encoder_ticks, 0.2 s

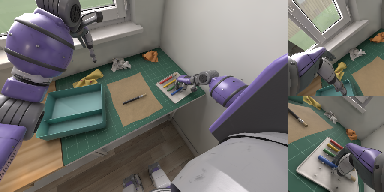R joints 5 50 -2 87 61 -43 -19, 406 -417 20, 1 0 -100, 98 21 1, 13, tips 15 32 125, 24 59 126, 6 60 126, -10 40 66. L joints 73 7 -43 85 21 -97 42, 581 11 306, 0 0 -100, -100 0 0, 96, tips 15 12 123, 21 -106 124, 4 -106 125, -13 -107 122. Torso joints 518. Base. Head -23 56. Camera 94 -28 601, 51 -22 -83, -40 -92 0
2107,2612,2024,3043,2741,1556,1837,13,15,32,125,24,59,126,6,60,126,-10,40,66,2882,2130,1560,3012,2290,939,2525,96,15,12,123,21,-106,124,4,-106,125,-13,-107,122,518,0,0,2048,1782,2689

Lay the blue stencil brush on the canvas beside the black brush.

2108,2611,2022,3041,2741,1555,1836,0,16,39,123,23,57,125,6,57,125,-10,40,65,2882,2129,1560,3012,2290,939,2525,96,15,12,123,21,-106,124,4,-106,125,-13,-107,122,518,0,0,2048,1782,2689
